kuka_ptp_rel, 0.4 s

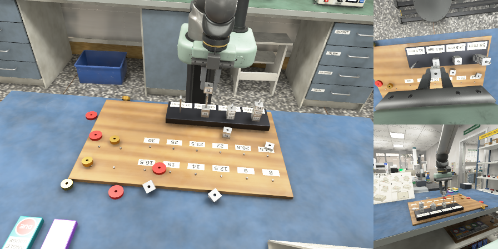R joints -18 23 -19 111 8 48 -4, 501 14 147, -2 -3 -100, 0 100 -3, 24. Torso joints 505. Base. Camera 1186 -27 579, -76 -2 -65, -6 100 5

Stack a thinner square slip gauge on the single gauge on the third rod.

PTP_REL {A1 0.32, A2 1.47, A3 0.48, A4 0.61, A5 0.60, A6 -2.03, A7 -0.32}
GRIP(0.0)
